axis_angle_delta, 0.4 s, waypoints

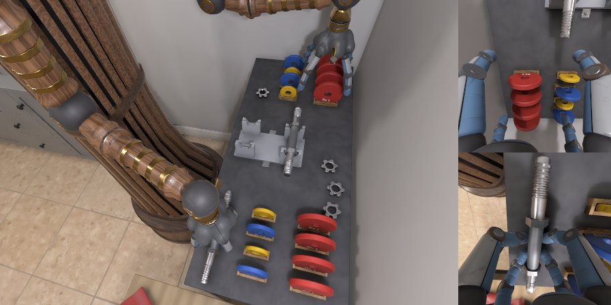R 420 -364 820, 0 0 -100, 76 -65 0, 36, tips 0 -28 176, 29 2 176, 1 27 175, -30 -2 177. L 673 256 956, 0 0 -100, -71 -71 0, 195, tips 0 110 179, 110 0 179, 0 -110 179, -110 0 179. Base. Camera 583 -547 1621, -21 50 -84, 96 26 -9

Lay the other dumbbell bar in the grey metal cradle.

right position: 0.1 0.1 1.2; rotation: -0.10 -0.48 0.87 0.1; gripper: 1.7; thumb: 0.0 1.4 -0.8; index: -2.1 -0.5 -1.1; middle: -0.2 -1.9 -1.0; ring: 2.2 0.5 -1.1
left position: 0.0 0.0 0.0
base: 0.0 0.0 0.0
